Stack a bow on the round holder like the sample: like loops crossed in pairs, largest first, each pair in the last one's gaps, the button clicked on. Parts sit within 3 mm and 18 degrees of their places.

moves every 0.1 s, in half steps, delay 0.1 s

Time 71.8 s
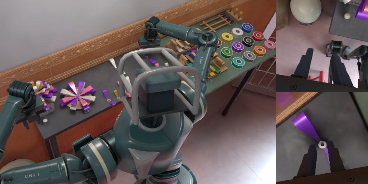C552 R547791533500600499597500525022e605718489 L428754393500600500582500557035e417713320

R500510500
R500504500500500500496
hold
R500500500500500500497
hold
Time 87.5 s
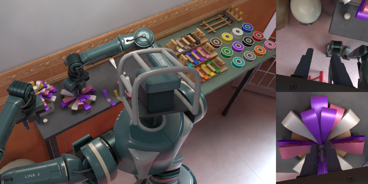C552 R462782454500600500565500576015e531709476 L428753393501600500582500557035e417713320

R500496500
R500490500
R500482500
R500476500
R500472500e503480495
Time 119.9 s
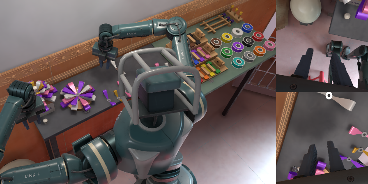C552 R493770490499600500597500478022e567701489 L428754393501600500582500557035e417713320

R558542570500440500500
R544560553501456498500
R524558529501474498500
R509546511
R500524503
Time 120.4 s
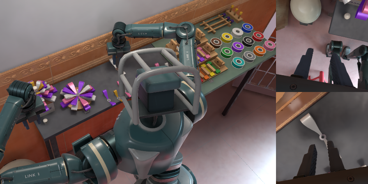C552 R506782507500600499597500525022e578710493 L428753393501600500582500557035e417713320

R500508500
hold
hold
R500522500500498500500
R500544500500496500500
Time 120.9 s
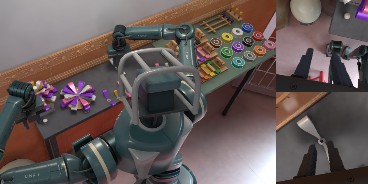C552 R506785507500600500597500526022e578712493 L428753393500600500582500557035e417713320

R501542498
R498524499502500501497
R498510499502500501496
R500504500
R500500500500500500497
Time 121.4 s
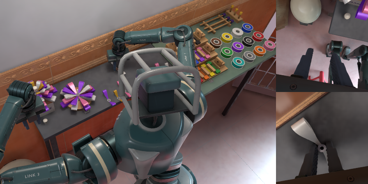C552 R506793507500600500596500527018e577715494 L428753393500600500582500557035e417713320

hold
R500500500500500500497
R500498500
R500482500e500486497
R500460500500500500496e503476495
R500428497500500500508e507468493
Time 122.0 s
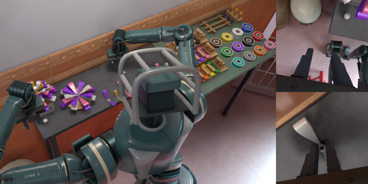C552 R506790507500600500596500527015e577714494 L428754393501600500582500557035e417713320

R496404492e507462490
R478396472e490454486
R455406446e467454484
R433442421e443464484
R421478408498500499500e425476484
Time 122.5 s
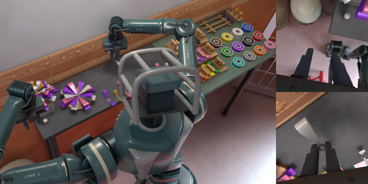C552 R500766499500600501596500527014e576703490 L428753393501600500582500557035e417713320

R415498401e415484482
R412502399e410488476
R413504398e408490467
R416504400
R418502404500500500508
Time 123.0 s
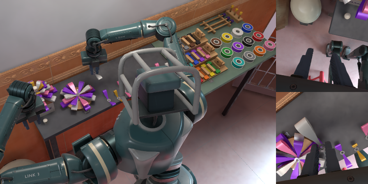C552 R477766472501600500596500527014e553699484 L428754393500600500582500557035e417713320

R426502414
R444502434
R462500456
R481500479
R493500493
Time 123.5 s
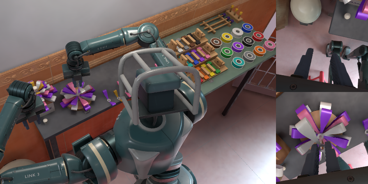C552 R462766454501600500596499527013e534699474 L428753393500600500582500557035e417713320

hold
hold
R500516503
R500530503
R499530502
R500520500
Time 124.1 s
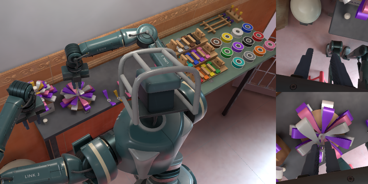C552 R461769453501600500596500527013e533701474 L428753393500600500582500557035e417713320

R500516500502500501500
R500516500
R500510500
hold
hold
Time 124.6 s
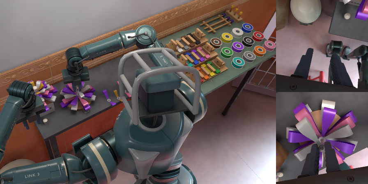C552 R461774453500600500596500527013e532703474 L428754393501600500582500557035e417713320

R500510500
R500522500
R500526500e497506500
R500522500e497506500
R500514500e497506500
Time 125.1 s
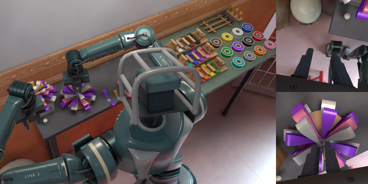C552 R461777453500600500596500527013e531704474 L428753393500600500582500557035e417713320

R500510500500500500510e500502500
R500504500500500500507
hold
hold
R500496500
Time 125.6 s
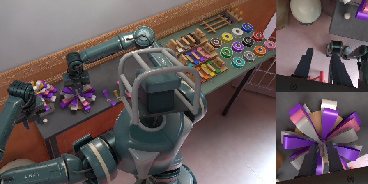C552 R461779453500600500596500527020e531705474 L428754393501600500582500557035e417713320

R500480500
R502458501
R508432503500500500503
R523420506
R559446517
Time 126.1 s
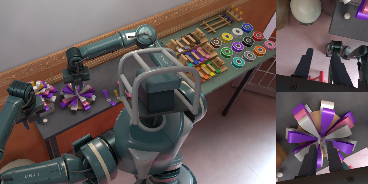C552 R462771454500600500596500527021e533701474 L428754393501600500582500557035e417713320

R593486528498498499500
R610512535e602488547
R612522535e606492540
R612526535e607502536
R612526535e609510530
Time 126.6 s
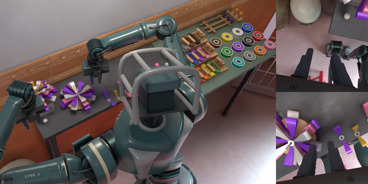C552 R485766461500600500596500528023e555696483 L428754393501600500582499557035e417713320

R612526535500498500500e612516522
R607530531e609524515
R586546526e582530511
R561562518e552534510
R532560510e517528507
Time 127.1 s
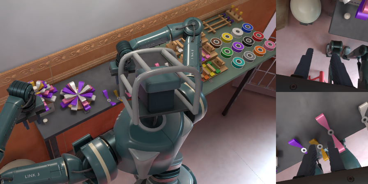C552 R513775470499600500596501529023e584701489 L428753393501600500582499557035e417713320

R512544504
R502524501
hold
hold
hold
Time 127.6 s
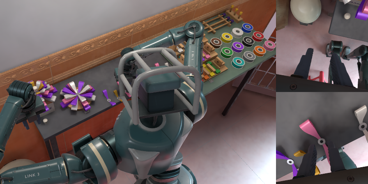C552 R517785471500600500596500529023e586706491 L428753393501600500582500557035e417713320

R498522499
R498544499
R500542500
R500524500500500500497
R500510500
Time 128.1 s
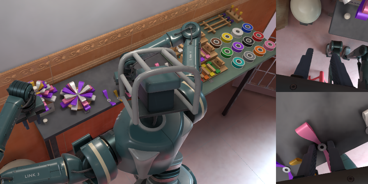C552 R517792471500600500596500529023e584709492 L428754393500600500582500557035e417713320

hold
R500500500500500500497
hold
R500500500500500500497
hold
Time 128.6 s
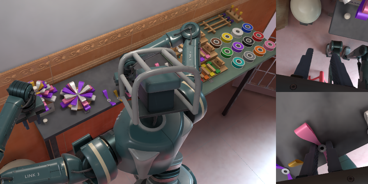C552 R517792471500600500596500529016e583709492 L428754393500600500582500557035e417713320

hold
R500498500
R500486500
R500468500
R500442500
R496420499e515462486
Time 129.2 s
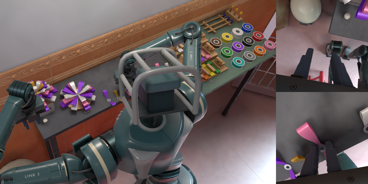C552 R517788471500600500596500529015e584708492 L428754393501600500582500557035e417713320

R480404493500508500500e497452483
R459402486500516500500e471450482
R428430477498530499497e433456485
R403464471498542499496e399464483
R388488468500546500508e383476479
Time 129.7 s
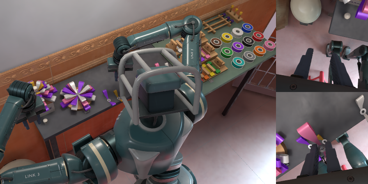C552 R506766467500600500599500513014e580696488 L428753393500600500582500557035e417713320

R385498466502546501500e383486472
R386502464502548501500e386492464
R388504465502548501500e391498457
R394504470500544503500e402504456
R406504473500538503500
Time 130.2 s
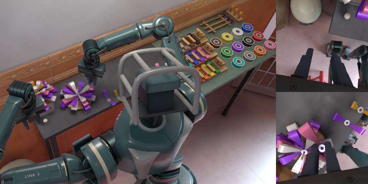C552 R476766458501600500595499470013e548692479 L428753393500600500582500557035e417713320

R431502481500530503500
R453502487500520500500
R477502494500510500500
hold
hold
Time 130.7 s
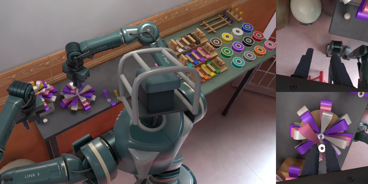C552 R462766453500600500587500451013e533695470 L428754393500600500582500557035e417713320

hold
R499514502
R496528502
R497530500500500500508
R500522500
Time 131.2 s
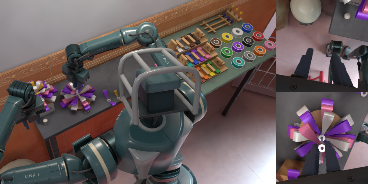C552 R462770453500600500587500452013e533696471 L428754393501600500582500557035e417713320

R502516501
R502514501
R500510500
hold
hold
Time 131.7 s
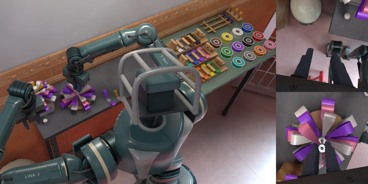C552 R462773454500600500587500451013e532698471 L428753393500600500582500557035e417713320

R500498500
R500492500
hold
hold
R500502500
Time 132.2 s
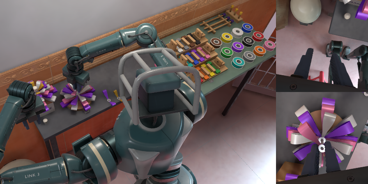C552 R462773454500600500587500452013e532698471 L428754393501600500582500557035e417713320

R500506500
R500508500
R500508500
hold
hold
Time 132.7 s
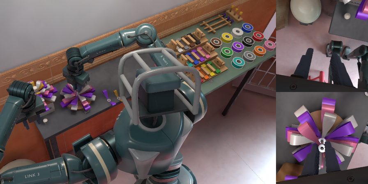C552 R462774454500600500587500451013e532698472 L428754393500600500582500557035e417713320

hold
R500518500
R500532500
R500528500500500500509
R500514500500500500510
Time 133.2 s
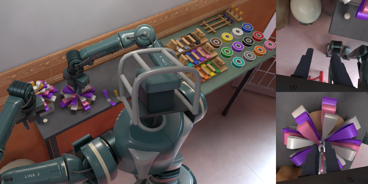C552 R462778453500600500587500451013e531700472 L428754393500600500582500557035e417713320

R500506500500500500506
R500498500
R500480500
R502456501500500500503
R511428505500498500500
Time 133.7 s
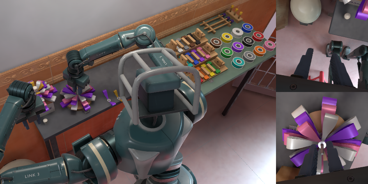C552 R462776453500600500587500451020e531700472 L428754393501600500582500557035e417713320

R528416512500494500500e539454503
R563444529500488500500e567460523
R593480545500480500500e594478544
R609504554498478499500e605496552
R610512555498478499500e609504547
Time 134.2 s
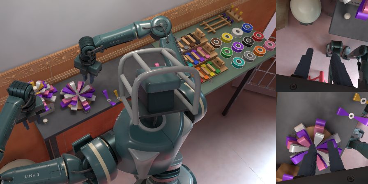C552 R477763461499600500592501461022e546692477 L428754393501600500582499557035e417713320

R611514554500476500500e613510538
R611514554500476500500e614516529
R611514554500478497500e616522523
R613514555500478497500e617526514
R611514554500476500500e619532505
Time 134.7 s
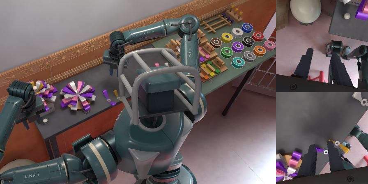C552 R506766476500600500598500481022e576695487 L428753393501600500582499557035e417713320

R611514554500476500500
R610514555501478498500
R610514555501478498500
R610512555498476499500
R609512554498476499500
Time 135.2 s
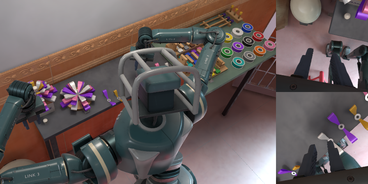C552 R536770491499600500600501503022e608707485 L428754393501600500582499557035e417713320

R609514554501478498500
R609518554501478498500
R592536547501482498500
R568556535501486498500
R537558521501492498500
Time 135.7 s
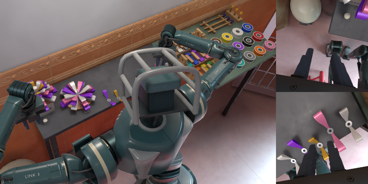C552 R563777504499600500598501522022e631724474 L428753393501600500582499557035e417713320

R513546509
R502524504
hold
R500500500
hold
R500504500
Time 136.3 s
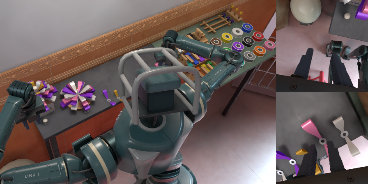C552 R566785506500600500597500524022e633727472 L428753393500600500582500557035e417713320

R502522501
R504542501
R503540500
R500524500500500500497
R500510500500500500496
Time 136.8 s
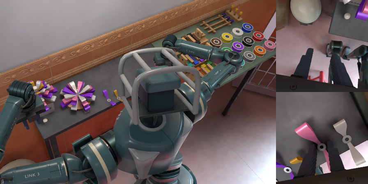C552 R567792506500600500597500524022e633728472 L428753393500600500582500557035e417713320

R500504500
R500502500500500500497
hold
hold
R500498500
R500484500
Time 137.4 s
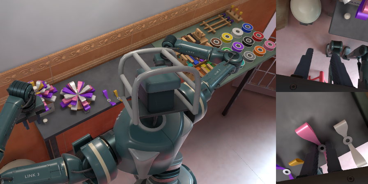C552 R567792506500600500597500524016e633728472 L428754393500600500582500557035e417713320

R500464500
R498436499500500500497
R494412498500498500496
R475400487500494500509
R451404476500490500500
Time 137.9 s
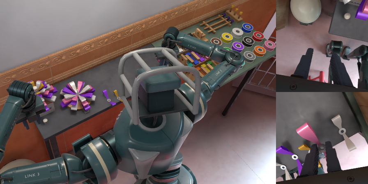C552 R566777505500600500597500525015e633727472 L428753393500600500582500557035e417713320

R422434462500482500497
R400470452500478500509
R390492445500476500500e419442546
R388500444500476500500
R387502445499474502500
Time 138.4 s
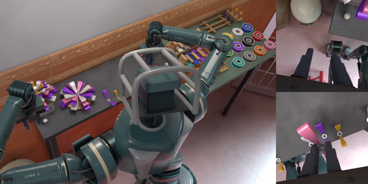C552 R542765494501600501591499542014e618714482 L428753393500600500582500557035e417713320

R387504445499474502500
R387502445499476502500e385462525
R387502445500476500500e379464515
R386502447500474500500e378474507
R386502447500474503500e379484498
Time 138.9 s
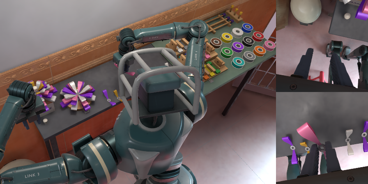C552 R512765478501600500578499562014e588703490 L428754393500600500582500557035e417713320

R384502446500474503500e379490491
R384502446499476502509e379494481
R386502447499476502500
R387502448500474503500
R395500451500476503500
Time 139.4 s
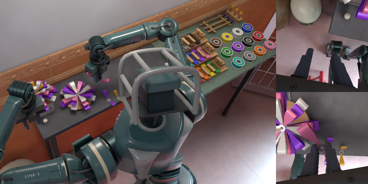C552 R481766463501600500561500579014e555701486 L428754393500600500582500557035e417713320

R406502456502480501500
R428500467502484501500
R452500478500490503500
R476500493499496502500e481498485
R493500500500498500500e493496493
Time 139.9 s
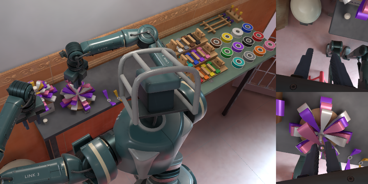C552 R462766453500600500549500587014e534704476 L428754393500600500582500557035e417713320

R499500502
hold
hold
hold
R500516500
R499530502
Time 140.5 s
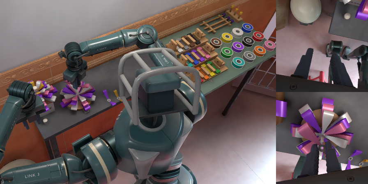C552 R461766453500600500549500587014e533704475 L428753393500600500582500557035e417713320

R499530502
R500520500
R500516500
R500514500
R500510500
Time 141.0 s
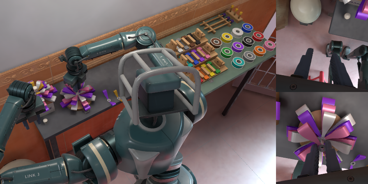C552 R461773453500600500548500587014e532707476 L428753393500600500582500557035e417713320

hold
hold
hold
R500512500
R500524500
R500522500
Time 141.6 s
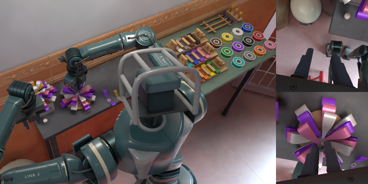C552 R461774453500600500549500587014e532708476 L428753393500600500582500557035e417713320

R499512502500500500510
R500504500500500500506
hold
hold
R500496500
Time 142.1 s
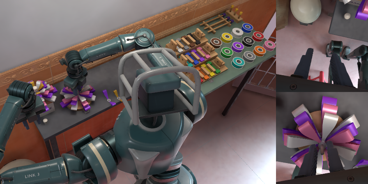C552 R461778453500600500549500587020e532709476 L428754393500600500582500557035e417713320

R500478500
R503456500500502500500
R522436501500514500503
R548434502500530500500e545450512
R577468505500550500500e568456525
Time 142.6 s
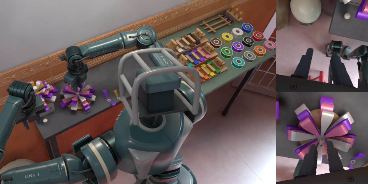C552 R463769453500600500552500585022e534705476 L428754393501600500582499557035e417713320

R601512505500568500500e584472534
R611536505498574499500e591484534
R611540505498574499500
R593554504500562500500
R571570503501548498500
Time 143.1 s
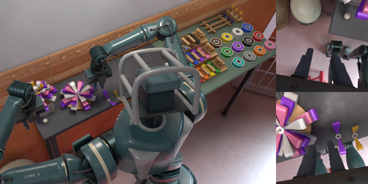C552 R488771455500600500590500543023e556697484 L428754393501600500582499557035e417713320

R539566503500528497500
R514550500
R502526501500502500500
R500508500
R500500500
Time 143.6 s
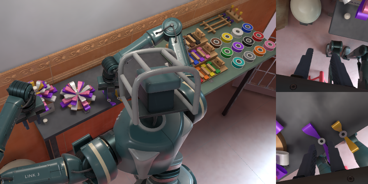C552 R498785455500600500598500521023e560702488 L428754393501600500582500557035e417713320

hold
R500504500
R498522499500496500500
R498542499500494500500
R498540499
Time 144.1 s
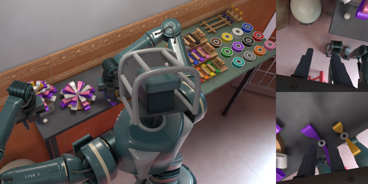C552 R498788455500600500597500522023e560703488 L428753393500600500582500557035e417713320

R500524500500500500497e490506500
R500510500500500500496
hold
R500502500500500500497
hold
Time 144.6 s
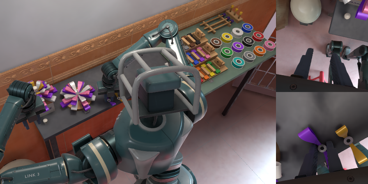C552 R498792455500600500597500523016e558705488 L428754393500600500582500557035e417713320

R500500500500500500497
hold
hold
R500498500500500500496
R500486500500500500509
R500468500
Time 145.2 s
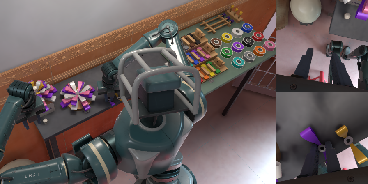C552 R498792455500600500597500523014e558705488 L428754393501600500582500557035e417713320

R500442500500500500497
R496420499500504500509
R484406499500520500500e511452481
R468408497500538500500
R453434497500554500500
